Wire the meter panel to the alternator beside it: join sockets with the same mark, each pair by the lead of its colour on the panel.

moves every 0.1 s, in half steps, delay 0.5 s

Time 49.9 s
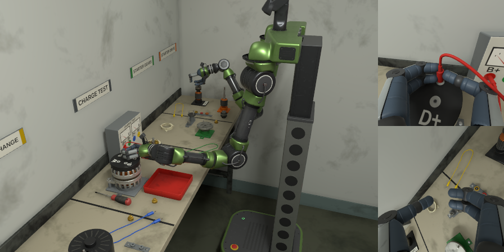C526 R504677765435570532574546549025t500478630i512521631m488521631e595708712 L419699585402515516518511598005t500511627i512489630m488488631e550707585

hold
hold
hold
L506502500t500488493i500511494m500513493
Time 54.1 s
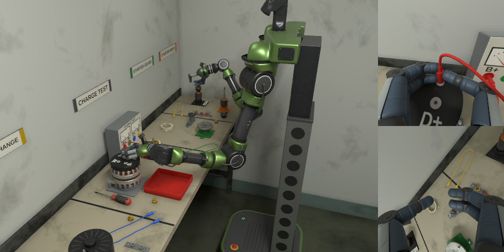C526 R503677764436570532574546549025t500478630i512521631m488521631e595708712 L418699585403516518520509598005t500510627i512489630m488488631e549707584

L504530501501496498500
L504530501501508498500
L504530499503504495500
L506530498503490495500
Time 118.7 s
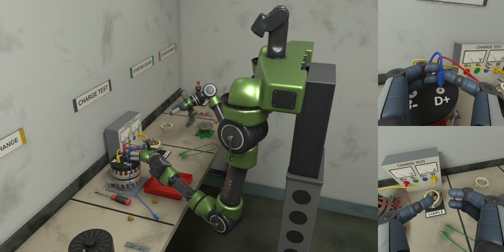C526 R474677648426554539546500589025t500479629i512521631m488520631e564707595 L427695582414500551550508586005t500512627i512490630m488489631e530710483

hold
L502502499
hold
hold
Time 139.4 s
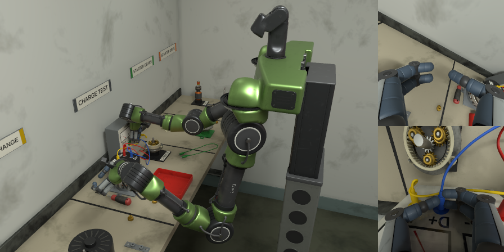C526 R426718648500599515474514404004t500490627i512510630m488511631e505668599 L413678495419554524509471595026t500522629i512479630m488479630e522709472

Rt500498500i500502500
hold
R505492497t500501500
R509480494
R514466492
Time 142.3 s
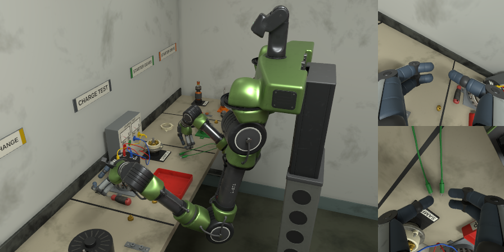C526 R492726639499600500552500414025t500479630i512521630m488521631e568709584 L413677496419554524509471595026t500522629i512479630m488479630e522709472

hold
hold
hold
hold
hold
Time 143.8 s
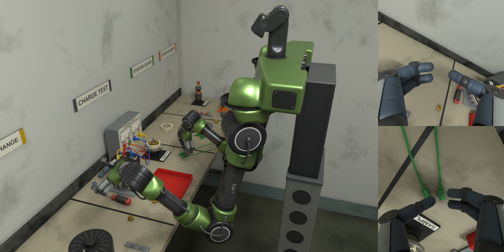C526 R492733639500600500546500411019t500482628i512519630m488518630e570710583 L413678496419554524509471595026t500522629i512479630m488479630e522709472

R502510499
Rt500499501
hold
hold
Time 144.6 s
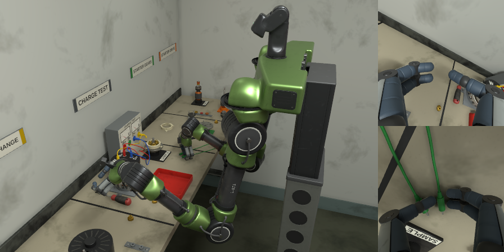C526 R492742638500600500541500409018t500483628i512517630m488517630e572710582 L413677496419554524509471595026t500522629i512479630m488479630e522709472

Rt500499501i500496500m500500501
Ri500496500m500501500
Ri500495501
Rt500500501i500501500m500499499
Rt500504498i500499498m500495498
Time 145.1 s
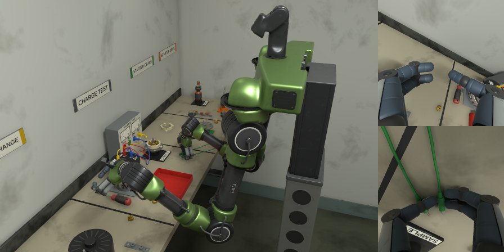C526 R492742639500600500541500409011t500485628i512514630m488513630e572710582 L413678496419554524509471595026t500522629i512479630m488479630e522709472

Rt500508496i500496497m500492497
Rt500510494i500493496m500492496
Rm500492496
R502498499t500508496
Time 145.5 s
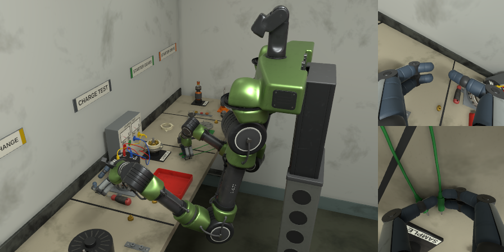C526 R492742638500600500541500409009t500485628i512510631m488513631e572710582 L413678495419554524509471595026t500522629i512479630m488479630e522709472

R502492499
R502482499
R502468499
R502456499
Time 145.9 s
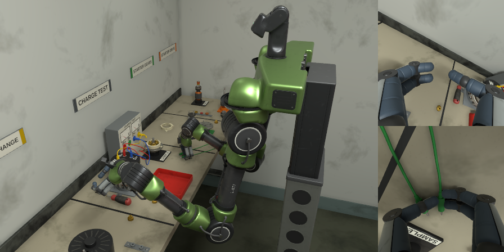C526 R492742638500600500541500409006t500488627i512510630m488511630e572710582 L413678496419554524509471595026t500522629i512479630m488479630e522709472

R502446499
R502452499
hold
R502490499
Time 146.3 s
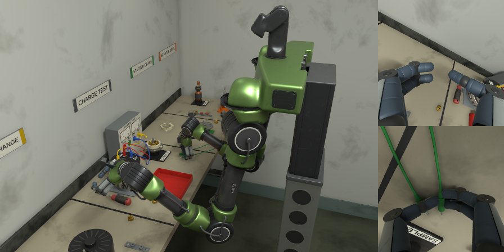C526 R492742638500600500541500409006t500488627i512510630m488511630e571710582 L413678496419554524509471595026t500522629i512479630m488479630e522709472

hold
R502498499
hold
R501490496
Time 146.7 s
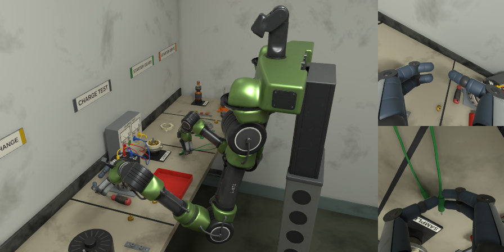C526 R492734638500600500541500409006t500488627i512510630m488511630e569710583 L413677496419554524509471595026t500522629i512479630m488479630e522709472

R499478490
R497462480501498502500
R495448464502498506500
R491436449503498512500
R488426431504498515500
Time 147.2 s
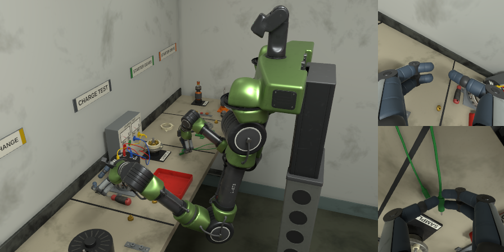C526 R492731638500600500541500409006t500488627i512510630m488511630e569710583 L413678496419554524509471595026t500522629i512479630m488479630e522709472

R483416420505498519500
R479408410506498521500
R475404405506498523500
R471402402507498525500
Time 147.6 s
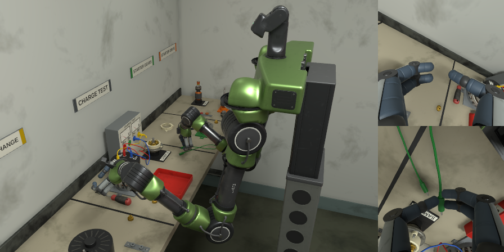C526 R491724634498600501542502409006t500488627i512510630m488511630e568709583 L413678496419554524509471595026t500522629i512479630m488479630e522709472

R469402403507498525500
R465402406507498527500
R458402412509500527500
R452402417511502526500
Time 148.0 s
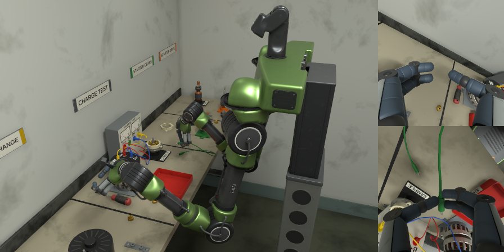C526 R487709619486599505542510410006t500488627i512510630m488511630e567710581 L413677496419554524509471595026t500522629i512479630m488479630e522709472

R438404427510506524500
R423408443510512522500
R409426474506522515500
R396454514501532502500
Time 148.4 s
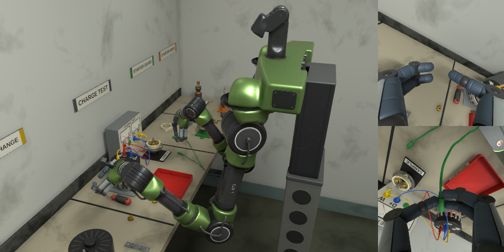C526 R481691602469595510541522411005t500488627i512510630m488511630e561709578 L413678496419554524509471595026t500522629i512479630m488479630e522709472

R398488553494538491500
R407518580488538485500
R419540593483538482500
R430554597480536478500
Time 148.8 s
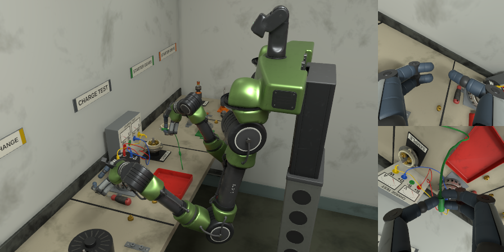C526 R470676591458589517534532412005t500488627i512510630m488511630e546704572 L413678495419554524509471595026t500522629i512479630m488479630e522709472

R439564599478536479500
R445572597478534479500
R448576594478532481500
R453580589477530481500
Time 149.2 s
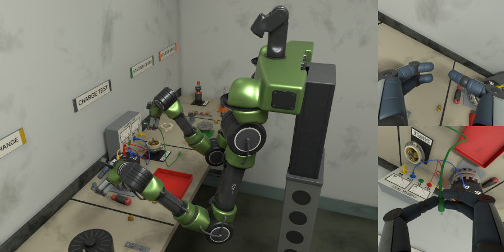C526 R449672599467592523512528405005t500488627i512510630m488511630e527694572 L413678495419554524509471595026t500522629i512479630m488479630e522709472

R459582581477530483500
R467582571479528485500
R477580554482524488500
R486580533488516493500
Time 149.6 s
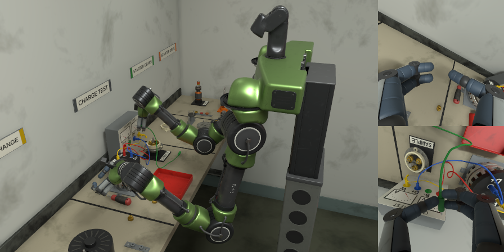C526 R438684616485598516493515401005t500488627i512510630m488511630e516685582 L413678495419554524509471595026t500522629i512479630m488479630e522709472

R494578516493508496500
R498572507
R499560502
R499546502
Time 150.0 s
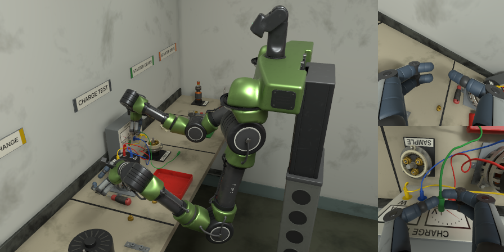C526 R430699630498600504476504403005t500488627i512510630m488511630e507674592 L413678496419554524509471595026t500522629i512479630m488479630e522709472

R500530500
R502516501
hold
hold
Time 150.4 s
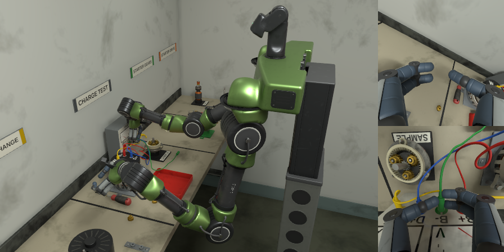C526 R428713633502600500471500404005t500488627i512510630m488511630e505670595 L413678495419554524509471595026t500522629i512479630m488479630e522709472

R502498499
hold
hold
hold
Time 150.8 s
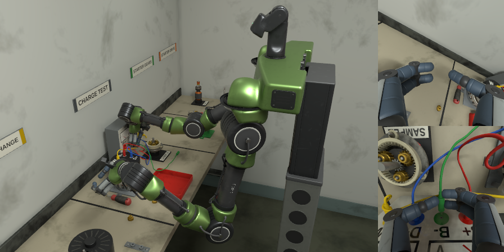C526 R428718633501600500471500404005t500488627i512510630m488511630e506671595 L413678496419554524509471595026t500522629i512479630m488479630e522709472

R499498502500502500500
R495498503498502499500
R495498503
R497498503
R497500503
R497498503
R495496503
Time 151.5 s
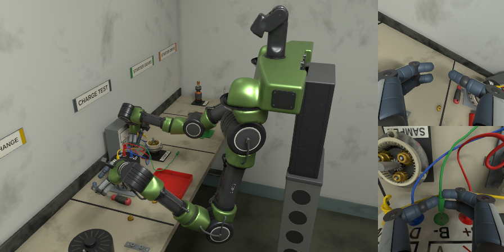C526 R427718633501600500471500404005t500488627i512510630m488511630e506671595 L413678495419554524509471595026t500522629i512479630m488479630e522709472

R495496503
R493498504
R493500504
hold
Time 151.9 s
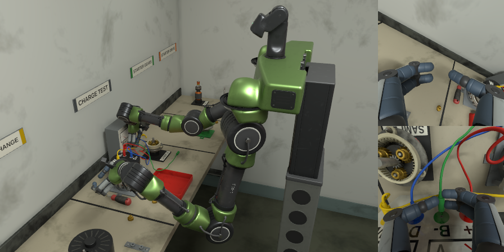C526 R426718633502600499471499404005t500488627i512510630m488511630e504668596 L413678496419554524509471595026t500522629i512479630m488479630e522709472

hold
hold
hold
R493496504501500502500t500510494i500492496m500490495
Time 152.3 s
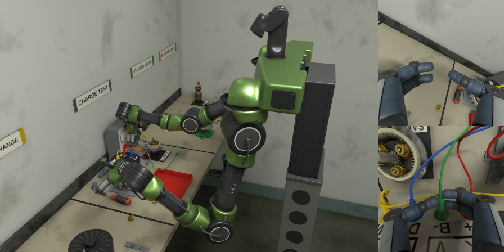C526 R425718634502600499471499404006t500488627i512510630m488511630e502665597 L413678495419554524509471595026t500522629i512479630m488479630e522709472

R487496505
R483494506501500504500i500491496
R483496506503500505500t500510494
R480494509504500507500i500491495
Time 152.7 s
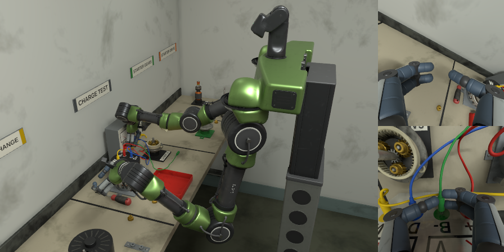C526 R424719634502600499471499404005t500488627i512510630m488511630e502664597 L413677495419554524509471595026t500522629i512479630m488479630e522709472

R476494510m500489494
R478492510501500504500
hold
R483492506
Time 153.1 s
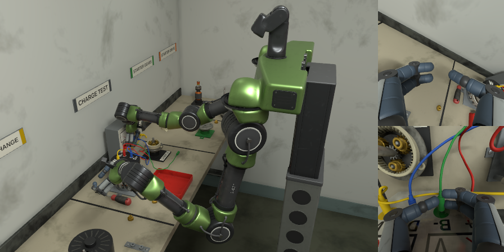C526 R423718635501600499470499404005t500489627i512510630m488511631e501662597 L413677495419553524509471595026t500522629i512479630m488479630e522709472

R485492506
R491492504499500498500
R499492502
R500494500
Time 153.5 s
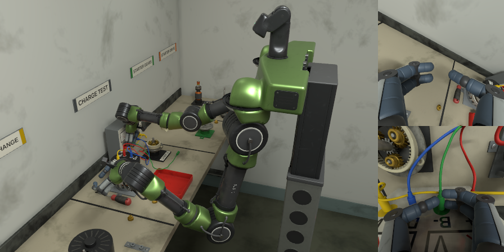C526 R421719636496600501470500405005t500489627i512510630m488511631e501663597 L414677495419553524509471595026t500522629i512479630m488479630e522709472

R502494499
R502494499
hold
hold
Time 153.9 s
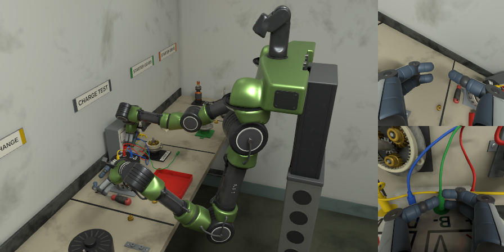C526 R421718635495600501470500405005t500489626i512510630m488511631e502664597 L413677495419553524509471595026t500522629i512479630m488479630e522709472

hold
hold
Rt500508496i500493496m500491495
Rt500502499i500499498m500497497
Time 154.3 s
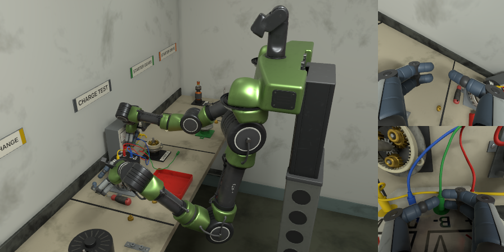C526 R422718635496600501470500405004t500489627i512509630m488511631e502666597 L413678496419554524509471595026t500522629i512479630m488479630e522709472

Rt500494502i500506500m500505499
Rt500492503i500509501m500507500
Rt500491503i500509501m500507500
Rt500495501i500507501
Rt500498500i500505501m500501500
hold
R504488499t500501500
